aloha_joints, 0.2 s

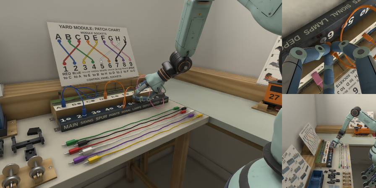R joints 22 41 107 88 45 -146, 548 -59 62, 51 51 -69, 47 51 72, 5, tips 0 -7 145, 11 6 146, -11 5 146. Torso joints 271. Base. Camera -39 349 326, 76 -56 -33, -58 -81 4
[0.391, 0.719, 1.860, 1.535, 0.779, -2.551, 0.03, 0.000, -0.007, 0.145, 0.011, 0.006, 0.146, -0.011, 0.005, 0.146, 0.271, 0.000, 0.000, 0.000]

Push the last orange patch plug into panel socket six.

[0.389, 0.729, 1.857, 1.543, 0.776, -2.558, 0.00, 0.000, -0.007, 0.145, -0.005, 0.003, 0.138, 0.005, 0.002, 0.137, 0.271, 0.000, 0.000, 0.000]
